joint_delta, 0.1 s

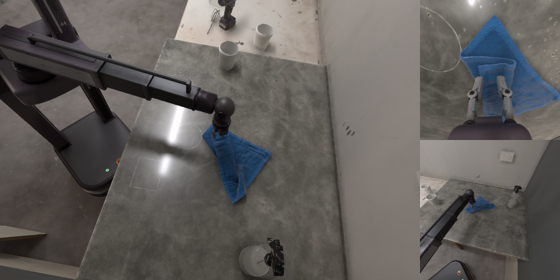R joints -30 153 142 0 -90 58, 722 387 957, 0 0 -100, 46 89 0, 24. Torso joints 653. Camera 1000 -11 1809, -30 37 -88, 68 73 8

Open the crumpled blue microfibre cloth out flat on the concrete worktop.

R500500500500500500500 T487
